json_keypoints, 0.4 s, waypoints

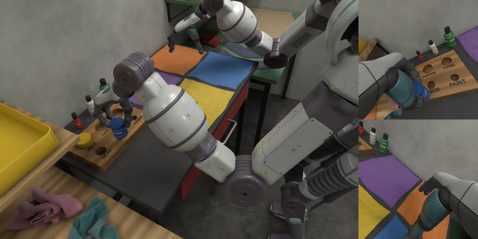R 644 -240 970, 0 0 -100, 100 0 0, 119, tips 21 -14 152, 30 130 154, 6 130 155. L 731 270 972, -1 1 -100, -100 0 1, 39, tips 21 -26 153, 30 -83 155, 5 -89 155. Base. Camera 306 802 1560, 26 -68 -68, -95 -30 -7
{"right": {"points": [643.9, -240.3, 1090.4, 574.3, -240.4, 970.4, 713.3, -240.5, 970.3], "thumb": [21.3, -13.5, 151.9], "index": [30.0, 129.5, 153.6], "middle": [5.7, 130.2, 154.5]}, "left": {"points": [732.0, 269.4, 1092.2, 701.7, 270.4, 972.4, 761.1, 270.2, 972.1], "thumb": [21.5, -25.9, 153.3], "index": [30.3, -82.8, 154.6], "middle": [5.3, -88.6, 154.6]}, "base": [0.0, 0.0, 0.000]}

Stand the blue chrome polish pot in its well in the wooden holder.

{"right": {"points": [643.8, -240.6, 1090.3, 574.2, -240.5, 970.4, 713.2, -240.6, 970.3]}, "left": {"points": [840.2, 221.3, 1084.9, 818.5, 222.3, 964.8, 862.9, 222.2, 965.0], "thumb": [22.5, -42.8, 150.2], "index": [29.7, -73.9, 152.3], "middle": [5.7, -80.9, 152.5]}}
